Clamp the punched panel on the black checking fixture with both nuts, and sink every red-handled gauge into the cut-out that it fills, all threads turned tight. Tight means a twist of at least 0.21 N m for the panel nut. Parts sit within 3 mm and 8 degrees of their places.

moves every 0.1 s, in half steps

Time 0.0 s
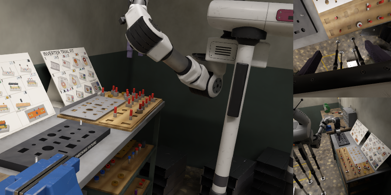C514 R491533557500600500536500593110e499506473

hold
B500500494
B500500480
B500500466
B500500461
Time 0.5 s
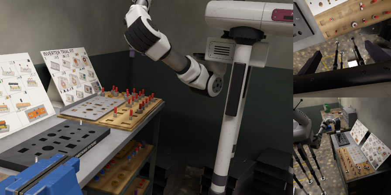C514 R494533563500600500540500591110e498507479

B500500470
hold
hold
hold
hold
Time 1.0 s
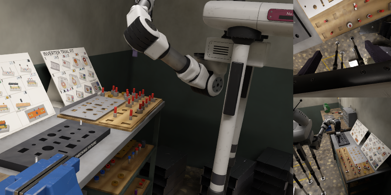C514 R497533570500600500545500589110e497506486

hold
R493508503500484500500
R483518507500466500460
R478524511500452500460
R475526512500444500460
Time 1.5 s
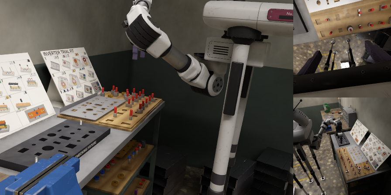C514 R494537571501600499520500598110e498505485

R475528512500442500500e497502503
R475528512500442500500e491508506
R475528512502442499460e487514505
R474528510501440502460e487514505
R476528510501440502463e491508506
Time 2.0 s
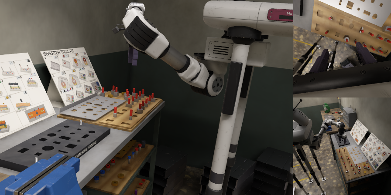C514 R487545574500600500466500594062e496506487

R477526511500442500500e486516508
R477524511502442499500e488512509
R477526511500440500500e486516508
R478524509500440500500e486518508
R478524511500442500500e492508507
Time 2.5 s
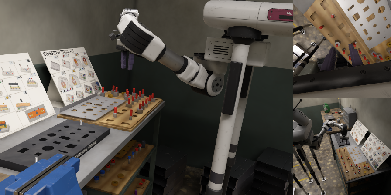C514 R481551577501600500422501563034e493510489

R477524511501442502500e492510507
R477526511501440502500e487518510
R471532514500440500500e487514511
R464540517500440500500
R462542517500442500500e485516512
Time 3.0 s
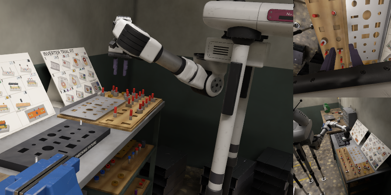C514 R473560580500600500401500513034e490512492

R464538517502442499500e480530514
R467538515502440499500e484522515
R467536515500440500500e491506514
R469532514501442502500
R471532514501442502500
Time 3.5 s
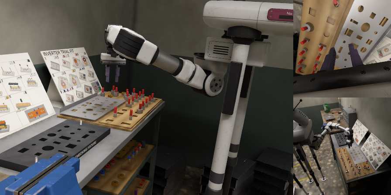C514 R464570584500600500408500460034e487516496

R472532511500440500500
R473530513500440500500e484528515
R473528513500442500500e482536514
R473530513500442500500
R473532513500440500500
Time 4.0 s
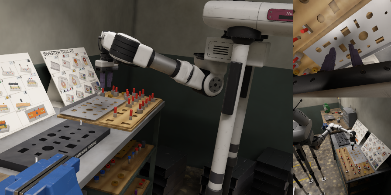C514 R457578587500600500443500418034e483520501

R472534511500442500500
R467542513500454500500
R461550515500466500500
R463548515501482502500
R470540510
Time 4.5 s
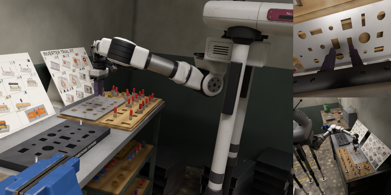C514 R448590591500600500472500404034e481524506

R485522506
R496508501
R500500500500500500500
hold
hold
R499522496
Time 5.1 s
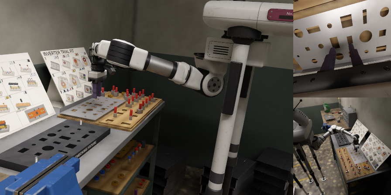C514 R447592591500600500471500404034e480526508

R498542494
R499550496497500499500
R499542498
R500534500
R500526500
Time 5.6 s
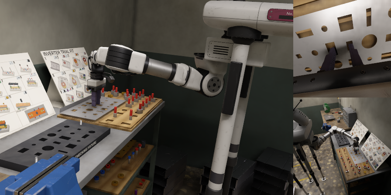C514 R447602590501600499471499404034e479531508

R500516500
R498506501
hold
hold
R500498500502500499466
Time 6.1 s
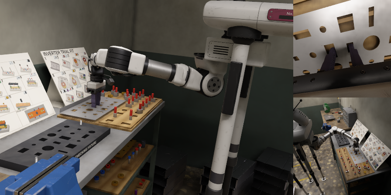C514 R446604590500600499471499404034e478532508

hold
R500500500
hold
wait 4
R500488500
R500472500
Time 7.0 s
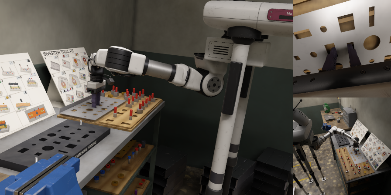C514 R446604590501600500471500404028e478532508

R500452500
R501440502
R500436500501500502500
R500446500
R500460500
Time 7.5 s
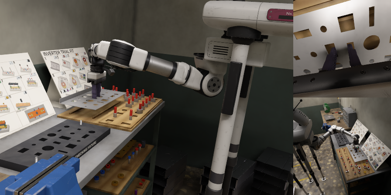C514 R446592590501600499471500404028e480526508

R500472500
R500482500
hold
hold
R499492475
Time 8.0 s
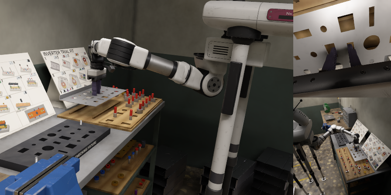C514 R446589591501600499471500404028e480524508

R495492448
R491492418501500502500
R489492401
R488492389
R487492387
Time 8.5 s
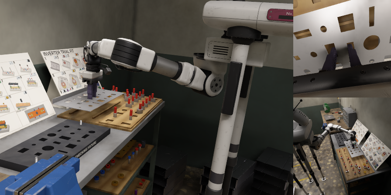C514 R444589569500600500471500404028e487523490

R489494384
R489494386
R487494387
R487492387e549512433
R487492385e552512436
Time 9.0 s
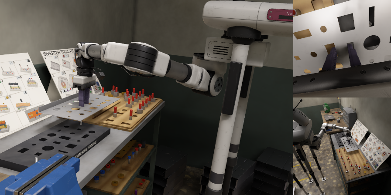C514 R441589539501600500470500404028e499525470

R487494385e551506445
R487494387e550502452
R487494387
R487492387501500502500
R489494386
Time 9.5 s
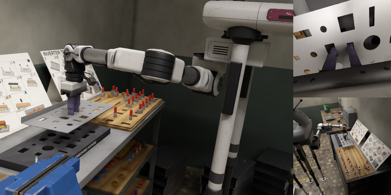C514 R438589509501600500470501405028e512527458

R487498387
R488502389
R489510401
R491516418
R494522446
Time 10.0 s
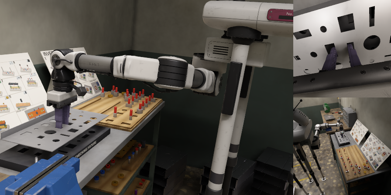C514 R436592481500600501470501405028e521531451

R498520473
R499510492
R499498498
hold
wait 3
R503490501
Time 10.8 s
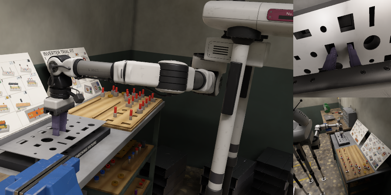C514 R435596478500600500470500404028e521533451

hold
hold
hold
R502500499501500502500
R506504498503500503500
hold
